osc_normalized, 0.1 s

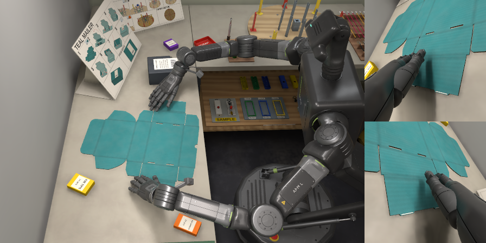R 622 -183 746, 1 1 -100, 64 77 1, 30, tips 55 104 75, 26 144 96, 3 155 100, -17 145 97, -40 123 85. L 629 322 746, 1 -1 -100, -65 76 -2, 30, tips 55 -104 74, 26 -143 98, 4 -154 101, -17 -145 97, -39 -120 88. Base. Camera 494 964 1922, 4 -66 -75, -100 -9 2

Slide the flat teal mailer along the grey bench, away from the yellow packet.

[-0.071, 0.003, 0.005, 0.001, -0.002, 0.024, 0.40, 0.000, 0.000, 0.000, 0.000, 0.000, 0.000, 0.000, 0.000, 0.000, 0.000, 0.000, 0.000, 0.000, 0.000, 0.000, -0.090, -0.001, 0.003, -0.002, 0.003, 0.018, 0.37, 0.000, 0.000, 0.000, 0.000, 0.000, 0.000, 0.000, 0.000, 0.000, 0.000, 0.000, 0.000, 0.000, 0.000, 0.000, 0.000, 0.000, 0.000]
